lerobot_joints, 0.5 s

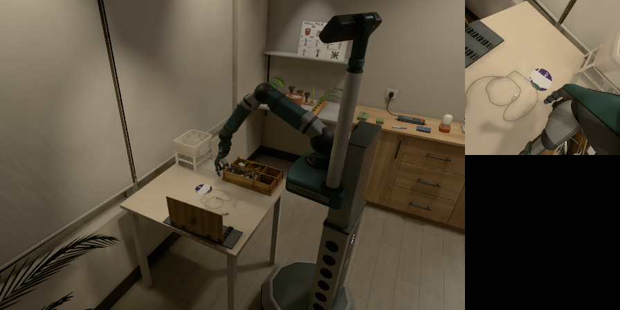R joints -2 56 91 27 0, 577 30 145, -52 -1 -86, 86 2 -52, 70, tips 15 -11 123, 16 105 124, 6 44 76. Torso joints 757. Base. Camera -329 1239 1151, 50 -70 -51, -82 -58 0
{"j1.pos": -1.7, "j2.pos": 56.0, "j3.pos": 91.0, "j4.pos": 27.2, "j5.pos": 0.2, "grip.pos": 73, "thumb_x.pos": 15.0, "thumb_y.pos": -10.5, "thumb_z.pos": 123.5, "index_x.pos": 16.2, "index_y.pos": 104.7, "index_z.pos": 123.8, "middle_x.pos": 5.9, "middle_y.pos": 43.8, "middle_z.pos": 75.7, "t1.pos": 756.6, "forward.pos": 0.0, "left.pos": 0.0, "turn_left.pos": 0.0}

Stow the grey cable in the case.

{"j1.pos": -6.0, "j2.pos": 55.1, "j3.pos": 102.7, "j4.pos": 4.0, "j5.pos": 12.8, "grip.pos": 52, "thumb_x.pos": 14.8, "thumb_y.pos": 1.6, "thumb_z.pos": 124.7, "index_x.pos": 15.2, "index_y.pos": 86.3, "index_z.pos": 119.8, "middle_x.pos": 6.1, "middle_y.pos": 43.7, "middle_z.pos": 75.1, "t1.pos": 756.5, "forward.pos": 0.1, "left.pos": 0.0, "turn_left.pos": 0.0}
